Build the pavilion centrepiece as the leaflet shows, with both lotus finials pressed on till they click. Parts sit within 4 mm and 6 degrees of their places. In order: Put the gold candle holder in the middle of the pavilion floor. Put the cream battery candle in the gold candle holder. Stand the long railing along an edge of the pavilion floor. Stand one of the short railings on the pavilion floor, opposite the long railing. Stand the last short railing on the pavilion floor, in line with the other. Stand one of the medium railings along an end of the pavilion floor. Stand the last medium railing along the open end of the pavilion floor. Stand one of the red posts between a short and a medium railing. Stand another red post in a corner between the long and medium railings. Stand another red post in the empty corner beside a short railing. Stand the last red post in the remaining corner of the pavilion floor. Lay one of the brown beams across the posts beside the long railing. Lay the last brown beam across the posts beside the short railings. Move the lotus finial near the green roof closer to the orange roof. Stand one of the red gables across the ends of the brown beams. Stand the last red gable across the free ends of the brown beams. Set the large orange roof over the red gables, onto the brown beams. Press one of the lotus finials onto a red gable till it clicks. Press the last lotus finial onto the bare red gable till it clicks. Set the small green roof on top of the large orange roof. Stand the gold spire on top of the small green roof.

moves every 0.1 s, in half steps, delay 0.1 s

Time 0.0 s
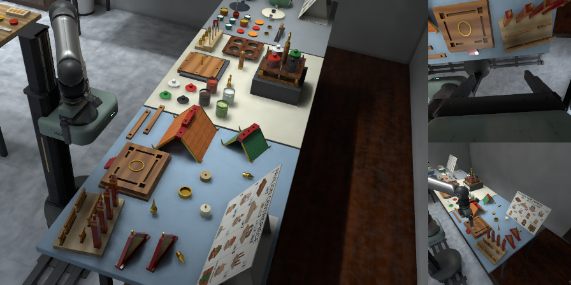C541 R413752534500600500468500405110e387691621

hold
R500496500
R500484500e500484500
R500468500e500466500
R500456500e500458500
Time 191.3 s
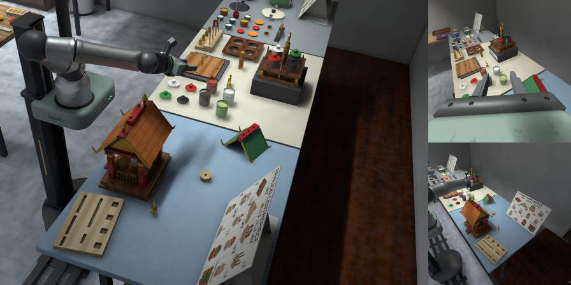C541 R505735622564542564571500429046e380692570

R580572483476498522500
R579572481476498522500
R582572480475498523500
R581572482475498523500
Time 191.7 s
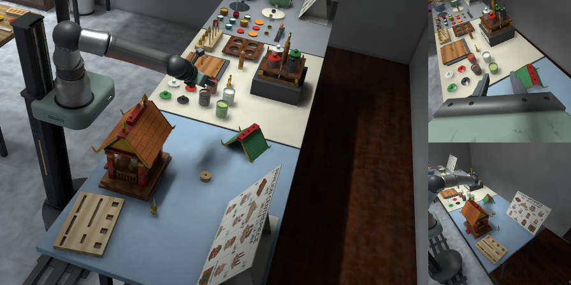C541 R523750619553563557573500431046e405688579

R579574481476498522500
R579574481476498522500
R579574481476498522500
R581574482476498522500
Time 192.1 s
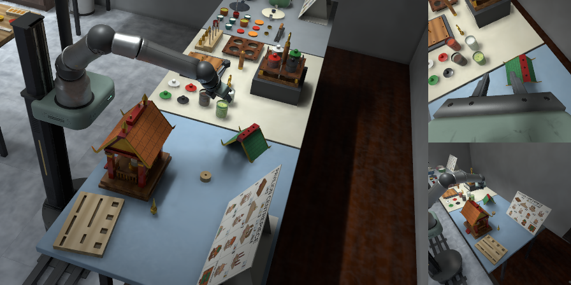C541 R541765614540580545575500433046e430694588

R581574479475498521500
R578574482475498521500
R565566485479498519500
R556560487483498514500
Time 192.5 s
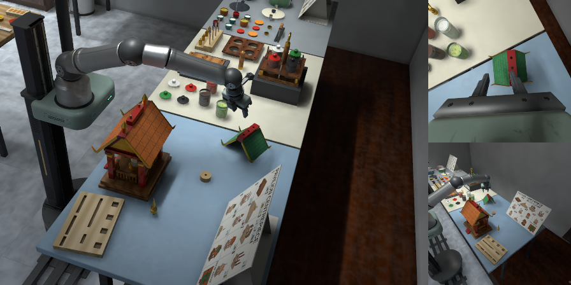C541 R559780610526592530576500435046e454712599

R542554488485500511500
R524550494491500508500
R510540498
R503520497
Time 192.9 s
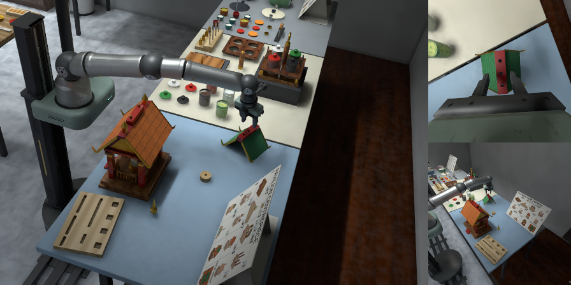C541 R568791608517596520577500436046e468732610

R500506500
hold
R500502500
hold
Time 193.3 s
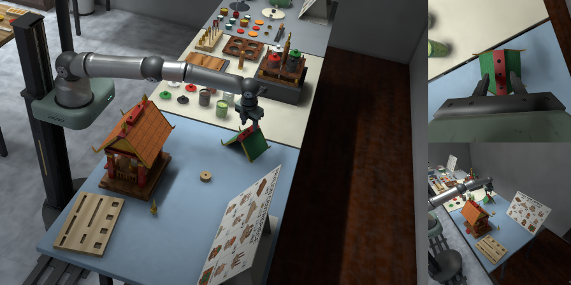C541 R568793608517597520577500436046e469734611

hold
R500502500
hold
R498502499
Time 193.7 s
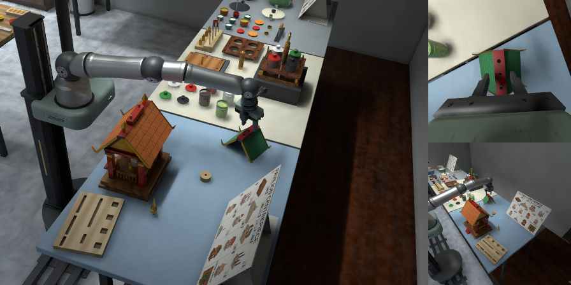C541 R568794608517597520577500436046e469734611

hold
hold
R503514500
R503528500
